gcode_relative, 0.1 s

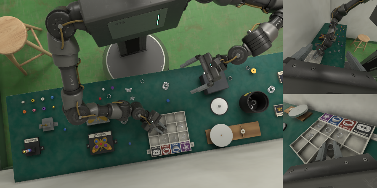R 560 19 22, 64 52 -57, 63 -78 0, 21. L 362 154 365, 14 -89 -44, -97 -4 -22, 110. Base. Camera 476 -79 1354, -10 3 -99, 26 97 0

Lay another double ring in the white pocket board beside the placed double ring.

T1 G91 G1 X0.0 Y0.0 Z0.0 A0.0 B0.0 C0.0 S36.2
